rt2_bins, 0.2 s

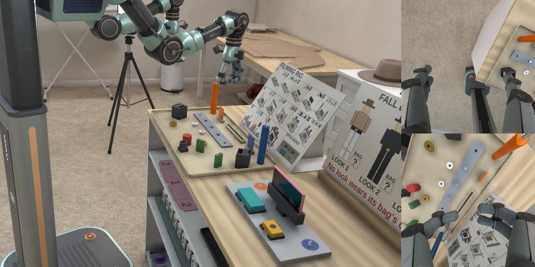R 590 -185 188, -1 -1 -100, 95 32 -1, 31, tips 0 -25 129, 12 24 131, -12 24 131. L 567 183 217, 0 0 -100, 0 -100 0, 126, tips 0 75 145, 12 -74 147, -12 -74 147. Base. Camera -420 -1286 643, 58 71 -41, 80 -60 8

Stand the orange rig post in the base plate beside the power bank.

0 143 152 130 129 128 136 188 128 127 128 128 128 128 128 128 128 128 128 128 128 128 128 0 128 128 128 128 128 128 128 128 128 128 128 128
